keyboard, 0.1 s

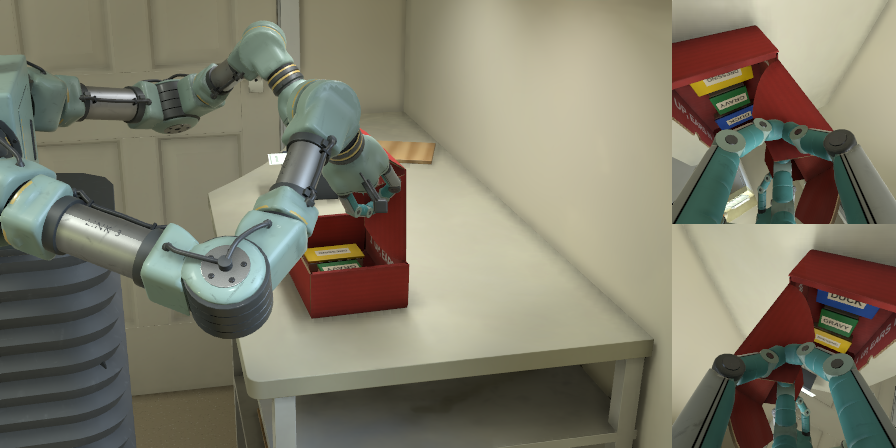R 58 459 1264, 32 73 60, -95 20 26, 2, tips 0 -5 145, 6 3 146, -12 9 148. L 5 460 1481, 56 73 -38, 71 -20 67, 2, tips 0 5 145, 6 -3 146, -12 -9 148. Base. Camera 641, 0 37 93, 100 0 0

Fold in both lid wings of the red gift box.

R> a7 f6 i2 e1 l2 z5 L> a6 f7 s3 k1 q1 l3 z3 middle 1 0 -1
